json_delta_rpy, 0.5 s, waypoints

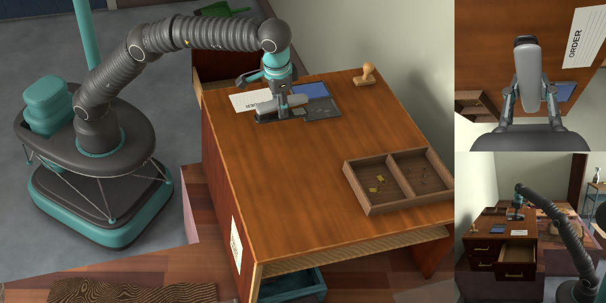R 701 73 838, 13 12 -98, -70 71 -1, 34. Camera 1029 -808 1717, -32 58 -75, 86 51 3

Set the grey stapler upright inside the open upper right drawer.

{"arm": {"position": {"x": -143.8, "y": 128.6, "z": -6.0}, "rotation": {"roll": 2.3, "pitch": 2.2, "yaw": 0.2}, "grip": 0.00}}
